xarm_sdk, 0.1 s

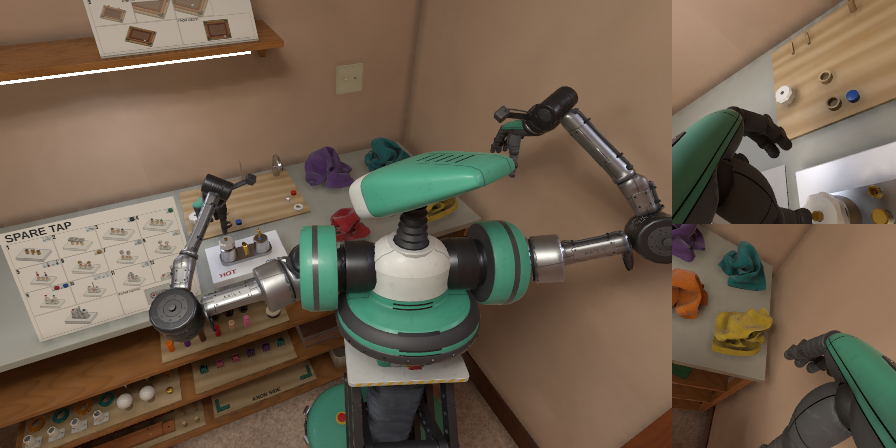R 300 -283 387, 0 0 -100, 100 0 0, 96, tips 15 -12 123, 21 106 124, 4 106 125, -13 107 122, -28 104 102. L 353 502 155, -2 1 -100, -81 -58 1, 60, tips 15 -9 125, 24 -83 126, 6 -84 126, -10 -40 63, -21 -39 56. Base. Camera -545 193 920, 75 -4 -66, -5 -100 0
right.set_servo_cartesian([299.6, -282.8, 387.3, 179.9, 0.1, 90.0])
right.set_gripper_position(850)
right.move_thumb(15.0, -12.1, 123.1)
right.move_index(21.1, 105.7, 124.2)
right.move_middle(4.0, 106.3, 125.3)
right.move_ring(-12.5, 106.7, 121.6)
right.move_little(-28.2, 104.4, 102.2)
left.set_servo_cartesian([353.4, 502.4, 154.7, 179.5, 1.2, -54.5])
left.set_gripper_position(531)
left.move_thumb(14.8, -8.7, 124.6)
left.move_index(23.8, -83.3, 125.6)
left.move_middle(5.8, -84.0, 125.5)
left.move_ring(-9.8, -40.5, 62.5)
left.move_little(-21.4, -39.5, 56.1)
base.move(0.0, 0.0, 0.0)

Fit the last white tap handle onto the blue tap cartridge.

right.set_servo_cartesian([300.7, -282.2, 387.0, 180.0, 0.1, 90.0])
right.move_thumb(14.9, -12.0, 123.1)
left.set_servo_cartesian([396.4, 535.2, 139.3, 179.5, 1.2, -38.5])
left.set_gripper_position(534)
left.move_thumb(14.5, -8.6, 124.6)
left.move_index(23.8, -83.8, 125.5)
left.move_middle(5.7, -83.7, 125.5)
left.move_ring(-9.8, -40.5, 64.5)
left.move_little(-21.4, -39.5, 58.1)
